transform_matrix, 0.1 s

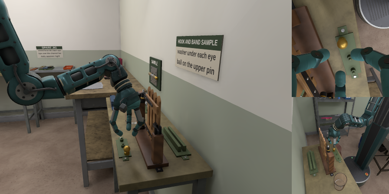R 450 -18 954, 0 0 -100, -59 81 0, 39, tips 0 -28 152, 24 14 153, -24 14 152. Camera 264 -640 1277, 36 89 -29, 93 -38 1
matrix: -0.810 -0.587 0.000 0.450 -0.587 0.810 -0.003 -0.018 0.002 -0.003 -1.000 0.954; gripper: 0.039; thumb: 0.000 -0.028 0.152; index: 0.024 0.014 0.153; middle: -0.024 0.014 0.152

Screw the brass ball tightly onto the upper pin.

matrix: -0.807 -0.591 0.001 0.446 -0.591 0.807 0.005 -0.019 -0.004 0.003 -1.000 0.926; gripper: 0.040; middle: -0.024 0.015 0.152
